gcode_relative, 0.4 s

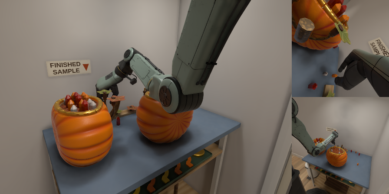R 648 -107 130, 31 -22 -93, 57 82 0, 8, tips 19 37 148, 21 76 150, 8 52 89, -13 49 79. Base. Camera -13 336 414, 64 -70 -31, -74 -68 2

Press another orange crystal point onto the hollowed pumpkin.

G91 G1 X49.3 Y-0.3 Z-34.7 A-1.4 B-1.4 C16.0 S8.7
